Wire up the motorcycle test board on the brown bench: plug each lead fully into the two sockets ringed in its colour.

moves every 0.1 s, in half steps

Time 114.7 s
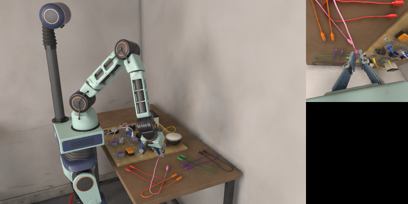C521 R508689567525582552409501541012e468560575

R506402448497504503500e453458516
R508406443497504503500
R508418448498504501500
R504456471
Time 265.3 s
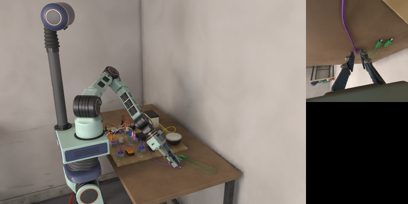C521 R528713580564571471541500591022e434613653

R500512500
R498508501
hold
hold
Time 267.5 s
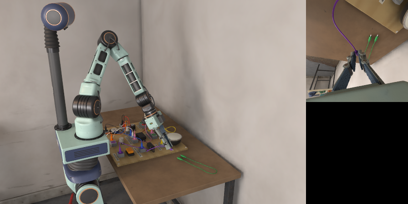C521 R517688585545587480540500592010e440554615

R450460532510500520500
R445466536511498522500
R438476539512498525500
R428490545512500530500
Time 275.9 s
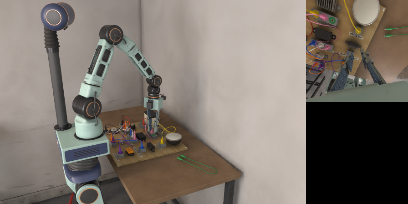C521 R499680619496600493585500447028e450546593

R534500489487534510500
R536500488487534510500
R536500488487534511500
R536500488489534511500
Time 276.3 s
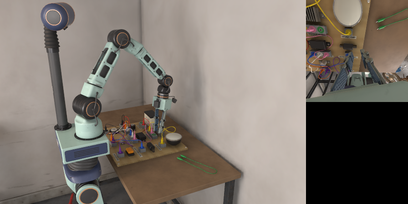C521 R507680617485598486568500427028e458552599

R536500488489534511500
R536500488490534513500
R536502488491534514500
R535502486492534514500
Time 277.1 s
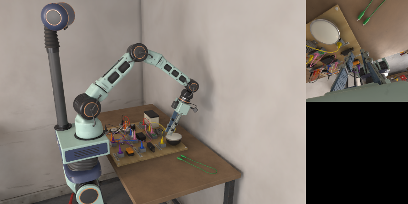C521 R523680611457590490522500403028e479569602

R537502485498534516500
R537502485499534515500
R537502485499534515500
R537502485500534517500
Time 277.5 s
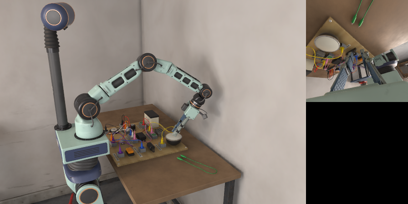C521 R531680607445583502497500400028e491581597

R537504484502534516500
R537512484502534516500
R537524484504534516500
R535542484506534515500
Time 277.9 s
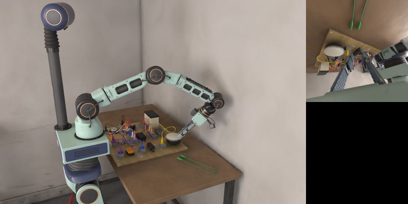C521 R539684604437576519471500404028e501595588

R531560486506536515500
R525572488506536515500
R518574491508536514500
R510566494509534512500
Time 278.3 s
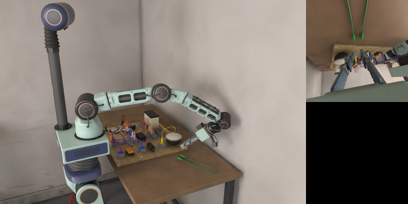C521 R544699601437567539447500415028e508614577

R504554494508530510500
R502540495507522506500
R501526497504512505500
R500514500501506502500
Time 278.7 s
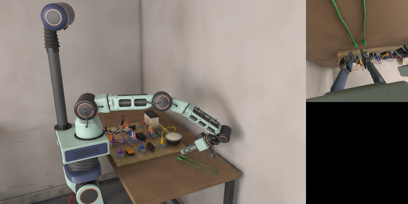C521 R544707601439561551436500423028e510622571

hold
hold
hold
hold
R500506500500500500494
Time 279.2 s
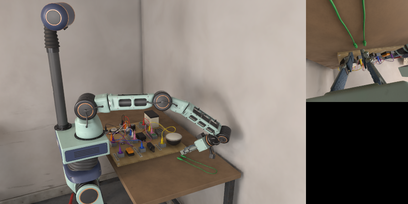C521 R544707601440562551435500424028e510622571

R500514500
R497522499
R497524499499500498500
R498522501
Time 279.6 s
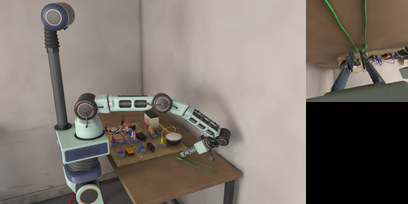C521 R544711600440562551435500424022e510624570

R500518500
R500512500
R502506499
hold
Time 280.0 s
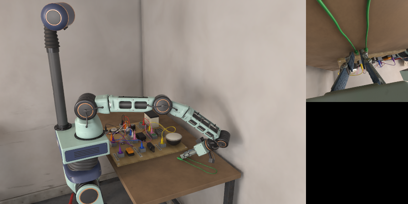C521 R544714600440562551435500424021e510627570

R500502500
R500502500500500500478
hold
hold
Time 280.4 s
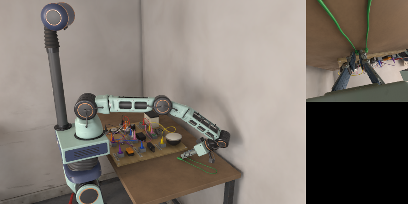C521 R544714600440562551435500424011e510627570

hold
hold
hold
hold
hold
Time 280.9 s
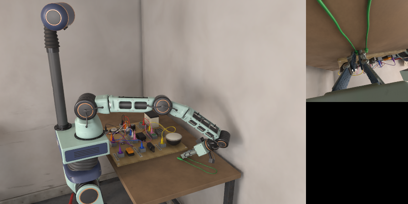C521 R544714600440562551435500424010e510627570

R500486500
R500464500499498498500
R500434500496490495500e494438524
R497410497495484491500e490418536
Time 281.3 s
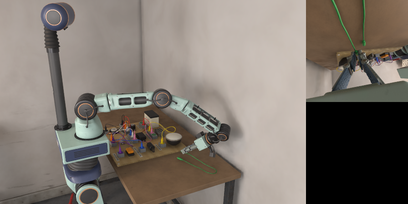C521 R544704600440565547439501421010e509619572

R497398493492480490500e483410533
R495394487491474488500
R493392483490472487500
R492392479492472486500
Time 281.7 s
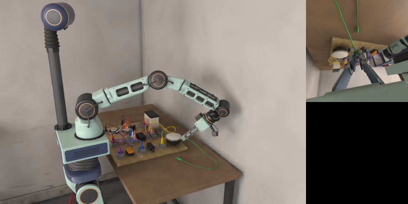C521 R543681597440574532454501411010e504598579

R490394474492472486500
R489396472492472486500
R489396472494472485500
R490398474494472485500
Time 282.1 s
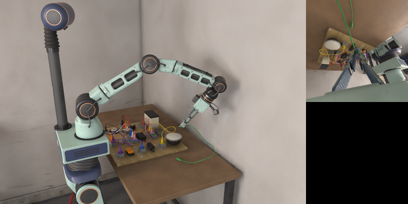C521 R540658591445582516474501404010e495580582

R492396473496472484500
R491394476496472484500
R490394480498472484500
R492394486498472484500
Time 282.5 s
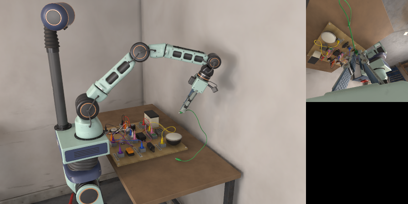C521 R538635586454589503495501400010e484565583

R495394491498472484500
R496392495500472483500
R496392500502472482500
R494396502504472481500
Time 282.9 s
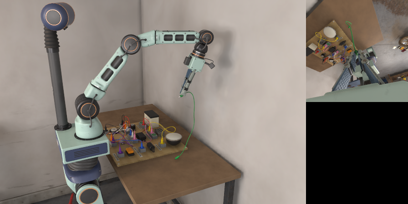C521 R537611585468594495516500401010e474556582

R488406507504470481500
R484422513504468483500
R481450518506468483500
R479478519508468482500
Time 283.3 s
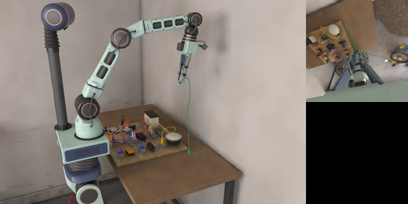C521 R533597588483598493539500408010e463548580

R479508517508468482500
R482532515510468481500
R486556514512468482500
R486570514513470484500
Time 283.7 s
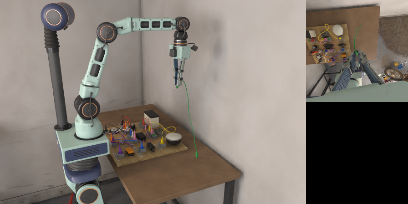C521 R530603591496600497558500418010e447541576

R482582526513470484500
R477588541513470484500
R470584555514472486500
R467580564513474489500
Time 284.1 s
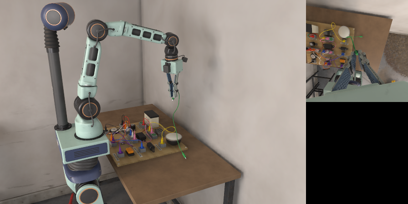C521 R524624601508599508576500435010e437538572

R464578568513474490500
R465576569513474490500
R466574567516474492500
R466576567516474492500
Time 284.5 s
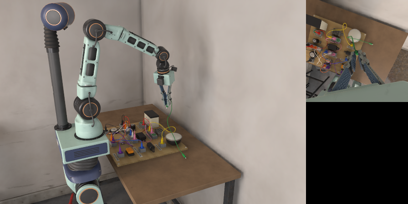C521 R517641617512597520587500452010e434537572

R467576569514476492500
R467576569515476494500
R465578569517474495500
R467578569517474495500
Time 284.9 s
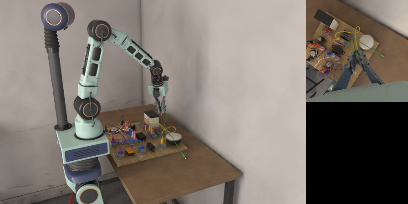C521 R509658632511594533595500469010e439539576

R467578569517474495500e547518533
R469576568517474495500e559522531
R472580565518474497500e579532521
R474586560519472499500
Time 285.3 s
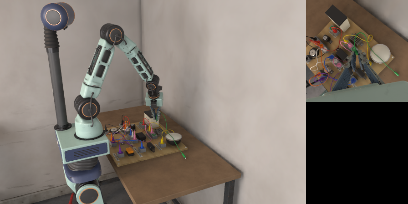C521 R502676646506589546599499489010e452544582

R479588551521470498500
R486584540522470500500
R493572526522472500500
R501558514520476501500
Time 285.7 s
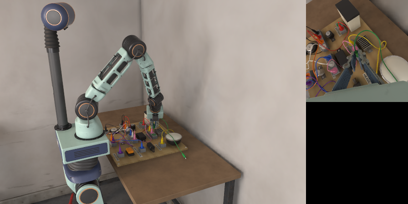C521 R499694653494582557599499510010e477558578

R504540505513484501500
R503522503507492502500
R501510502
hold
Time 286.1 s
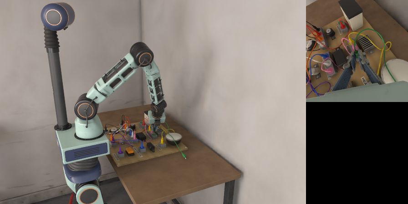C521 R500698654491579561599499516010e486566575

hold
hold
R500504500502500499500
R500510500e510510498
R500512500
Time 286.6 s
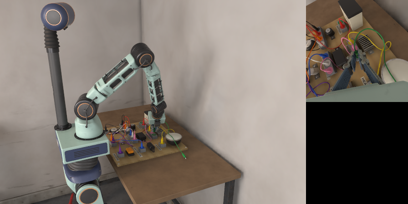C521 R500699654491578561599499516010e487567574

R500512500500498500500
R500512500
R500512500
R500516500
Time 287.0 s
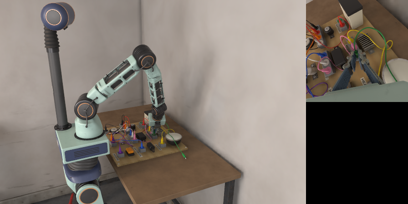C521 R500702654490578561599499517010e489569574

R500520500
R499522498
R501522497
R499522498
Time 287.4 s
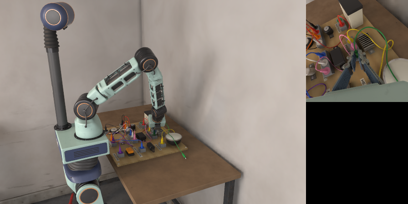C521 R500704654490577563599499517010e492572572

hold
hold
hold
R500506500
R500498500
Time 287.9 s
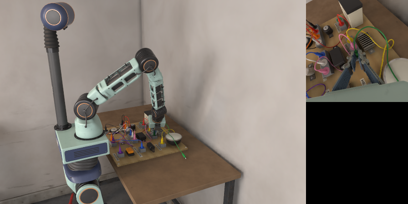C521 R500704654490578562599499517010e492573572

R500496500
hold
hold
R500496500502500499511
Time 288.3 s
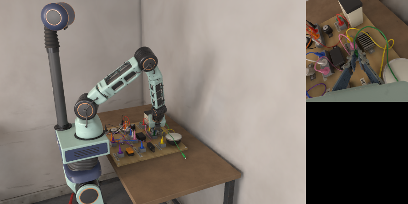C521 R500704654490579561599499517010e491571574

hold
hold
hold
R501498497
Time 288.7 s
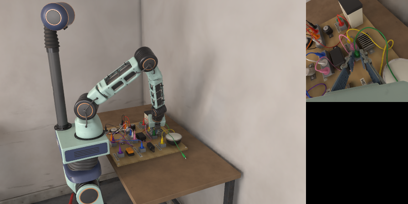C521 R500704654491578562599499517021e491571573

R500494496
R501474491
R501448487
R502430484496498500500
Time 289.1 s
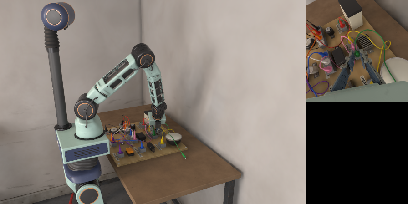C521 R500698652491578562599498517021e486566573

R505422485487498499500
R509432486478494498506
R519452478473492496500
R536470465467492493500
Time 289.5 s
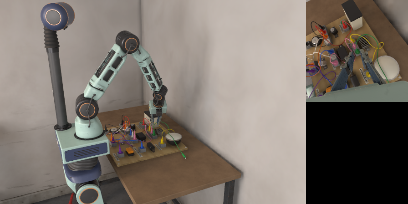C521 R502683648490586550598499521027e468552582

R547486450465492492500
R552494441465492492500
R557498437466492490500
R561500436466490490500
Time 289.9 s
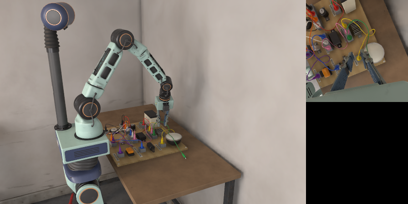C521 R513681636494596526596499526027e463550589

R559500436466490490500
R557500437466492490500
R556500435465492488500
R556508435465492488500e502522544
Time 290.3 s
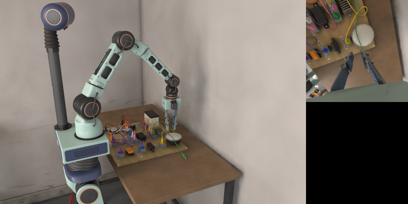C521 R525680622500600501594499533027e463553596

R555520438467492487500
R551536444467490487500
R546554448466490485500
R536566460468492484500
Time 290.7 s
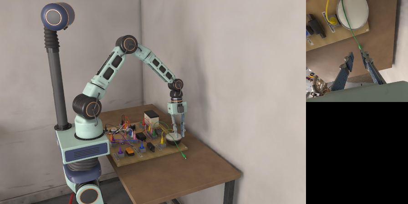C521 R536687609510597477592500539027e467561606

R526572473468492484500
R515570483469492486500
R507558495473492487500
R502542499480492488500
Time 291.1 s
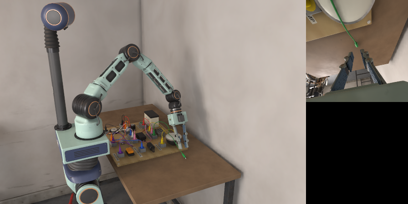C521 R541701605521588457590500544027e467576623

R498526501488496492500
R497514499494498496500
R500506500
hold
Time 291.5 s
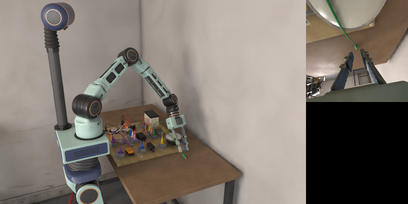C521 R540705605525584453589499546027e465581628

hold
R500508500500500500494
R501516502
R503524501
